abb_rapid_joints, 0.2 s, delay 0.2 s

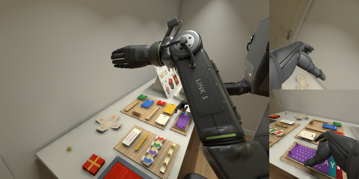R joints -18 35 -34 126 9 -41 60, 321 -58 857, -1 58 -82, 100 1 0, 49, tips 13 -2 104, 13 81 105, 5 37 62, -8 34 55, -18 33 50. L joints 5 48 7 144 22 -66 116, 491 261 1223, 74 -61 -27, -64 -77 -1, 81, tips 13 10 103, 18 -89 104, 3 -89 105, -11 -90 102, -24 -88 86. Torso joints 818. Base. Camera 233 619 1296, 49 -76 -42, -84 -55 2
T_ROB_R: MoveAbsJ [-17.9,34.7,-33.9,125.7,8.8,-41.4,59.6], vmax, fine, tool0;
T_ROB_R: g_MoveTo 48.5;
T_ROB_R: Set_thumb [12.5,-2.3,104.0];
T_ROB_R: Set_index [12.7,81.0,105.0];
T_ROB_R: Set_middle [5.1,36.6,62.1];
T_ROB_R: Set_ring [-8.1,33.7,55.1];
T_ROB_R: Set_little [-18.2,33.1,49.5];
T_ROB_L: MoveAbsJ [5.0,47.8,7.1,143.8,22.3,-66.3,115.6], vmax, fine, tool0;
T_ROB_L: g_MoveTo 80.6;
T_ROB_L: Set_thumb [12.6,10.3,103.3];
T_ROB_L: Set_index [17.7,-89.0,104.3];
T_ROB_L: Set_middle [3.3,-89.5,105.3];
T_ROB_L: Set_ring [-10.6,-90.1,102.1];
T_ROB_L: Set_little [-23.7,-87.9,85.8];
Set_torso [817.7];
Set_base [0.0,0.0,0.0];

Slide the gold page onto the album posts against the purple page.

T_ROB_R: MoveAbsJ [-6.0,42.2,-32.1,119.0,23.4,-40.6,56.6], vmax, fine, tool0;
T_ROB_R: g_MoveTo 49.1;
T_ROB_R: Set_thumb [12.3,-2.3,104.0];
T_ROB_R: Set_index [12.7,81.5,105.0];
T_ROB_R: Set_middle [5.2,36.7,61.4];
T_ROB_R: Set_ring [-8.1,33.8,54.3];
T_ROB_R: Set_little [-18.0,33.1,48.9];
T_ROB_L: MoveAbsJ [4.9,47.8,7.2,143.8,22.3,-66.3,115.6], vmax, fine, tool0;
Set_base [-0.2,0.0,0.0];
